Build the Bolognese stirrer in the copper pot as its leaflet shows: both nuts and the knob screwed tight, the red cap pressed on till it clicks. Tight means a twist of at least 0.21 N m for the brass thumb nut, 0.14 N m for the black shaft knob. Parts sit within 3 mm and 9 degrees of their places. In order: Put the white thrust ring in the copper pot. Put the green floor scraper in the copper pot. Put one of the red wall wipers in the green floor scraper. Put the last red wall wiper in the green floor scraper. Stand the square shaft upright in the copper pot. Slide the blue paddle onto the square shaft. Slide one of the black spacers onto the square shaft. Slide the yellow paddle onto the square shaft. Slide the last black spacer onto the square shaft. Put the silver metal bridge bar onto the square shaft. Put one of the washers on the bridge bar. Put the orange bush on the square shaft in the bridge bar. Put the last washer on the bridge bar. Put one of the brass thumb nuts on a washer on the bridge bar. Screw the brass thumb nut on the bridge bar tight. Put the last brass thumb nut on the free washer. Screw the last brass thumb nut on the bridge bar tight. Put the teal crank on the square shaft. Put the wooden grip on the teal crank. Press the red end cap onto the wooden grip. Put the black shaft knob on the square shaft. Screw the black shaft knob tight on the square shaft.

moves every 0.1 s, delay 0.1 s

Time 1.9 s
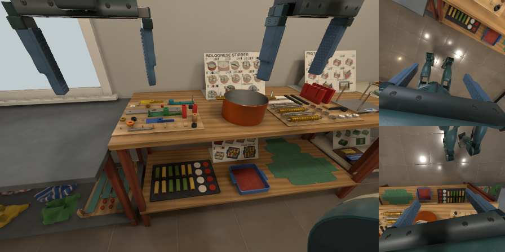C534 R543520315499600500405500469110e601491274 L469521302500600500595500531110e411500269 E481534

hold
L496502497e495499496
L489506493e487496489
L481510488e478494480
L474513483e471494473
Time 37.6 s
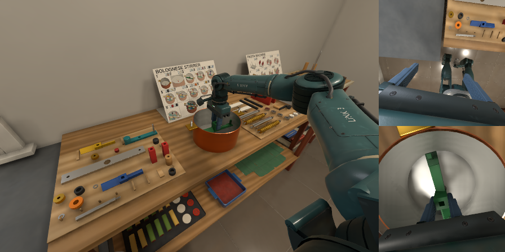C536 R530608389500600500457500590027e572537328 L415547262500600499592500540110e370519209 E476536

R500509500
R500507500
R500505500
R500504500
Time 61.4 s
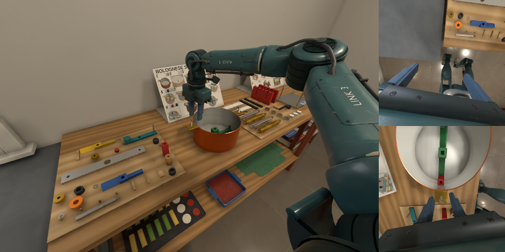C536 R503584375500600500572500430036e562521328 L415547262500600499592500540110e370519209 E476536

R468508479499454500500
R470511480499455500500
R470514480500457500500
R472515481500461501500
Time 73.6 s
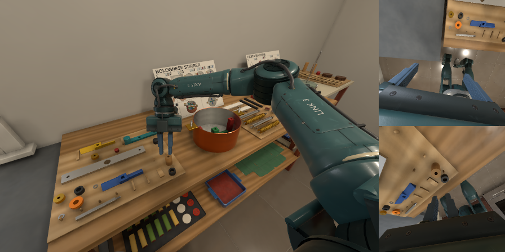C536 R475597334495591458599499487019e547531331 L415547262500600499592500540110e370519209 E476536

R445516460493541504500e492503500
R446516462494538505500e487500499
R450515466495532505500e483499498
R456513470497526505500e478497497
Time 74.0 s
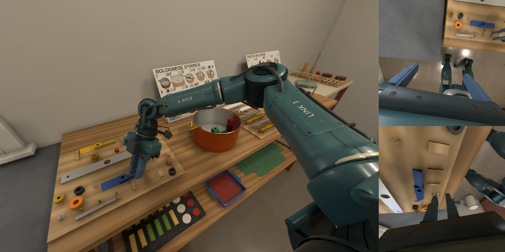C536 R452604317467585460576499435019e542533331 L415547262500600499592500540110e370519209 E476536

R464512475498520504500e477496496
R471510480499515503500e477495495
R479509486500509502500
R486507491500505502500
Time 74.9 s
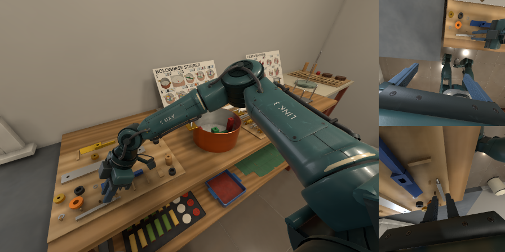C536 R435610305452582469554500416019e529531329 L415547262500600499592500540110e370519209 E476536

R500506500
R501511500500501500496
R501514500
R500515500
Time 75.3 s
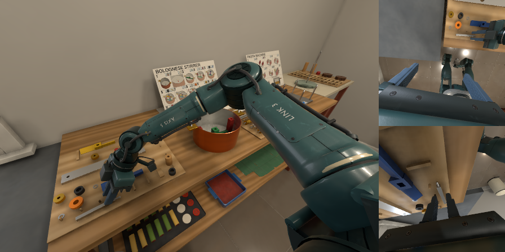C536 R435613305452582469554500416018e529533329 L415547262500600499592500540110e370519209 E476536

R500513501
R500510500
R500505500
hold
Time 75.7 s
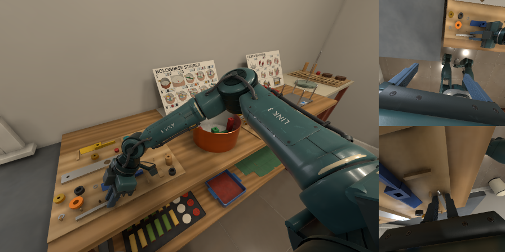C536 R435618305452582469553500415018e528536329 L415547262500600499592500540110e370519209 E476536

hold
R500500500500500500482
hold
hold
hold
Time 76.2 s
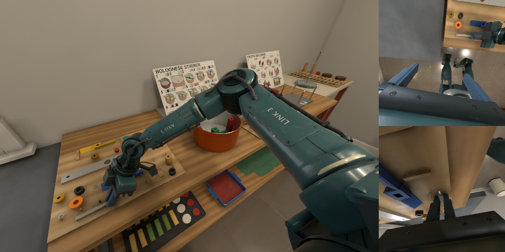C536 R435618305451582469553500416010e528536329 L415547262500600499592500540110e370519209 E476536

hold
hold
R502490501501499499500
R504479503502498498500
R512469509503495495500
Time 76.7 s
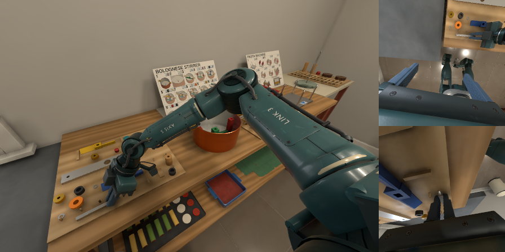C537 R436617305452582469554500416009e528535329 L415547262500600499592500540110e370519209 E476536

R522465515505491492500
R533461524509486489500
R541460530512483486500
R546461536515480484500
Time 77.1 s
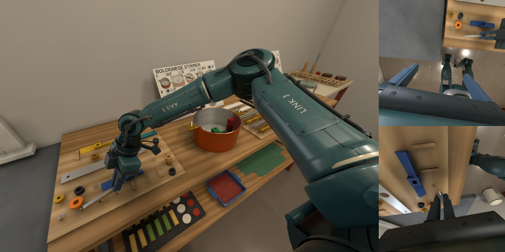C537 R444603311465589471564500423009e533524328 L415547262500600499592500540110e370519209 E476536

R549464539518478484500
R551468541521476484500
R551469543523475485500
R551471545525475487500
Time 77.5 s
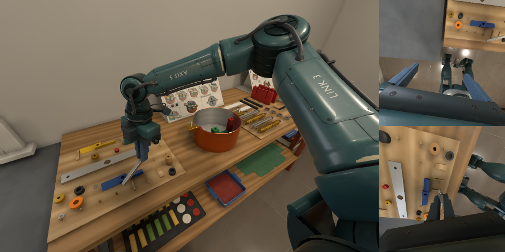C536 R464588327492599490585501447009e540511324 L415547262500600499592500540110e370519209 E476536

R551473546526474489500
R551475547528474492500
R549477547528474494500e553492489
R548480547527475497500e564511494
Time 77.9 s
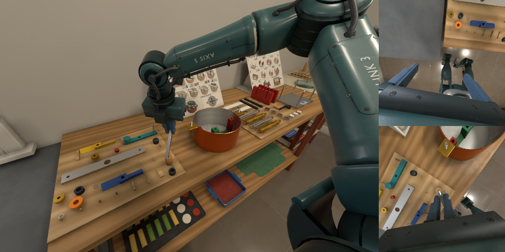C536 R485577346505596527598500482009e554502319 L415547262500600499592500540110e370519209 E476536

R548484547526476500500e574529495
R548490546525477502500e578545491
R546497544523479504500e575557484
R541507539519482504500e562554479
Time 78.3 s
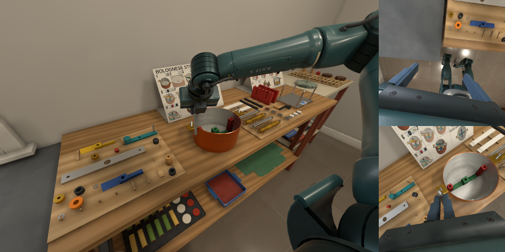C536 R505570365489579561599500517009e583512316 L415547262500600499592500540110e370519209 E476536

R534516532515486504500e546546478
R523523522511489504500e529538483
R514526514508492503500e518527488
R507523507505496502500e508513494
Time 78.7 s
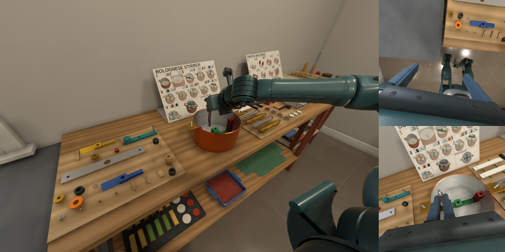C536 R520575379471562573592499538009e604532308 L415547262500600499592500540110e370519209 E476536

R502517502503498501500e503507498
R500509500
hold
hold
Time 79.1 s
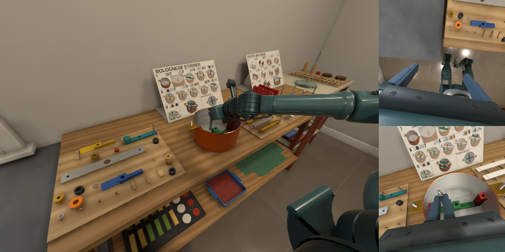C536 R522583381466557575591499542009e606536306 L415547262500600499592500540110e370519209 E476536

hold
R504500504
R509501509
R514502513500499501500
R516502514
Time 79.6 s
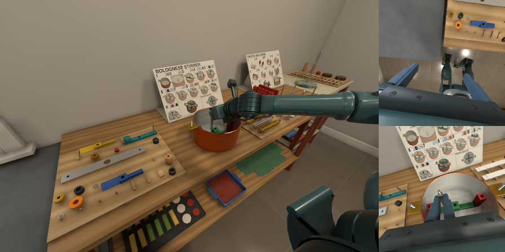C536 R523583383466557575591499542009e607536305 L415547262500600499592500540110e370519209 E476536

R514502512
R510502509
R506504505
R502507502
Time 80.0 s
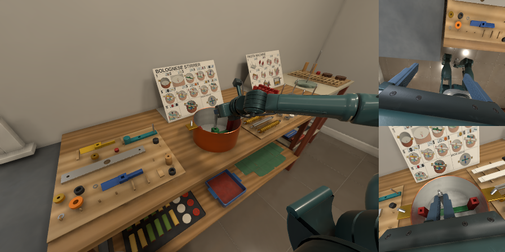C536 R529584388465557574590500543009e608538304 L415547262500600499592500540110e370519209 E476536

R500507500
R500505500
R500504500
R500504500
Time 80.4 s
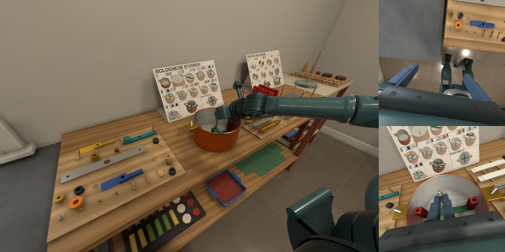C536 R530586388465557574590499543009e608538304 L415547262500600499592500540110e370519209 E476536

hold
hold
hold
R500504499
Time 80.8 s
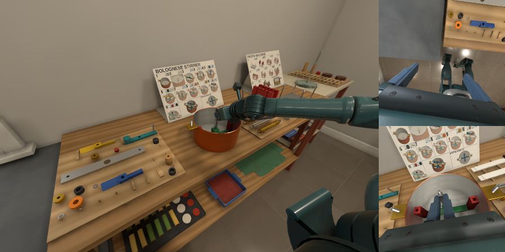C536 R530587388465557574590500543009e608539304 L415547262500600499592500540110e370519209 E476536

R500508499
R500510499
R500507500
R500504500
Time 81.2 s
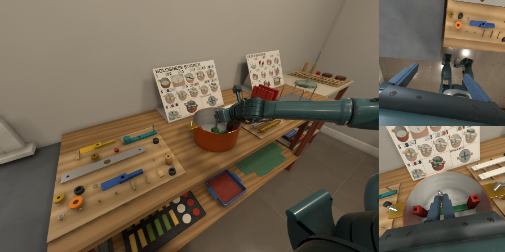C536 R530590388465557574590500543009e608539304 L415547262500600499592500540110e370519209 E476536

hold
hold
R500500500500500499517
hold
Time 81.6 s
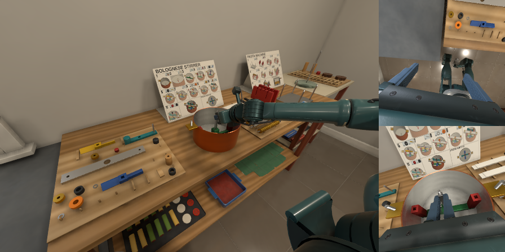C536 R530591388465557574590500543009e608539305 L415547262500600499592500540110e370519209 E476536

hold
hold
hold
hold
R500491500
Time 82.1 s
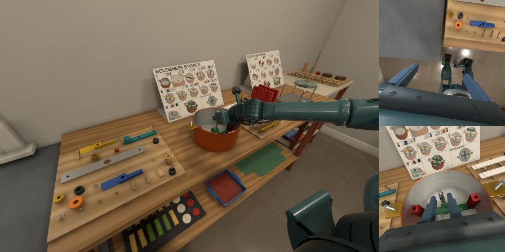C536 R530591388466557574590499543026e607539305 L415547262500600499592500540110e370519209 E476536

R500480500
R498469498500499500500
R493465495499497500500
R475474485497492499500
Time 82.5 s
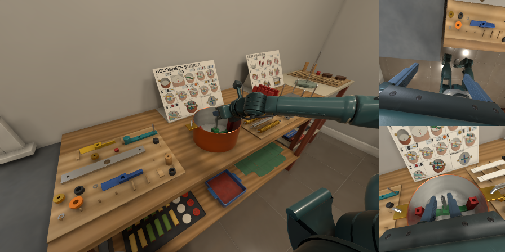C536 R529584388465557574590499543026e608538303 L415547262500600499592500540110e370519209 E476536

R456488473495485498516
R445501466494479496500
R443507465494475495500e479485519
R444512464494472494500e474483521
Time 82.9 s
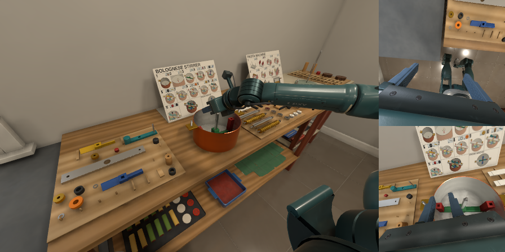C536 R514577378454563563580499560037e605535307 L415547262500600499592500540110e370519209 E476536

R445514463494470493500e471485522
R446516462494468492500e465489524
R447516462495467491500e460492525
R448517463496466490500e453497526
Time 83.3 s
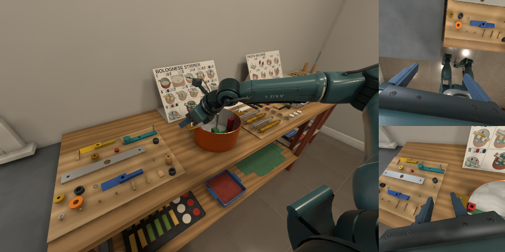C536 R490583363440573534548499588042e592528317 L415547262500600499592500540110e370519209 E476536

R449518463497466490500e449503525
R450519463498467490500e445507522
R451520464499468490500e442508518
R453521466501470491500
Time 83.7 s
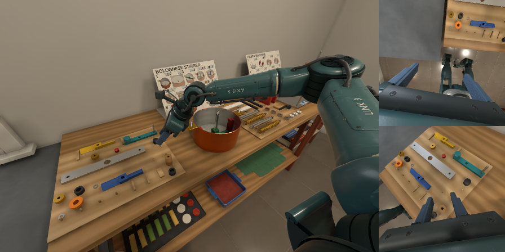C536 R469591347443582501501500600042e571529327 L415547262500600499592500540110e370519209 E476536

R455521468502473492500
R460521472502478494500
R464520476502482495500
R472519481502487496500
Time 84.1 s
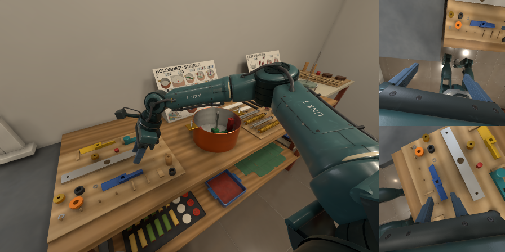C536 R450600334457588482463500593042e546534332 L415547262500600499592500540110e370519209 E476536

R477517485502491498500
R485515491501495499500
R491512495500497500500
R497507498500499500500
